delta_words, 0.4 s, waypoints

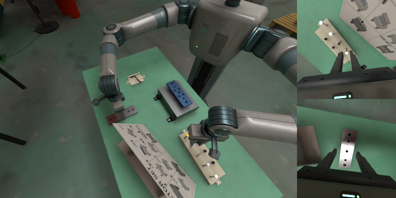R -171 692 348, 0 100 0, -46 0 89, 78. L 209 619 155, 0 100 0, -100 0 5, 26. Base. Camera 741, -1 84 54, 100 1 0

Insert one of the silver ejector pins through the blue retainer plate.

R near 1 L down 16 away 2 B500500500
